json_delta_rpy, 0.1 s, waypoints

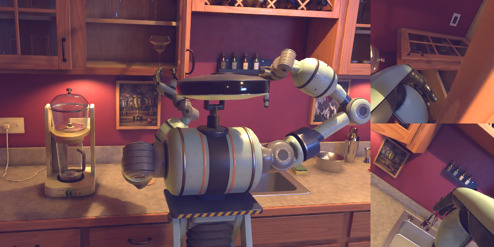R 303 -258 1443, 30 0 -96, 96 0 30, 96, tips 15 -12 123, 21 106 124, 4 106 125, -13 107 122. L 520 82 1513, 69 -12 72, -16 -99 -1, 31, tips 15 -23 124, 21 -70 125, 4 -69 125, -13 -70 121. Camera -1094 326 1709, 95 -20 -25, -19 -98 4

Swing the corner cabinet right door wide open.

{"right": {"position": {"x": -0.2, "y": -0.1, "z": -0.2}}, "left": {"position": {"x": -21.3, "y": -32.2, "z": 0.4}, "rotation": {"roll": 0.3, "pitch": -0.3, "yaw": -5.8}, "thumb": {"thumb_x": 0.4, "thumb_y": 0.2, "thumb_z": -0.5}, "index": {"index_x": 0.0, "index_y": 0.1, "index_z": 0.2}, "middle": {"middle_x": 0.3, "middle_y": 0.6, "middle_z": 0.2}, "ring": {"ring_x": 0.1, "ring_y": -0.5, "ring_z": -0.3}}}
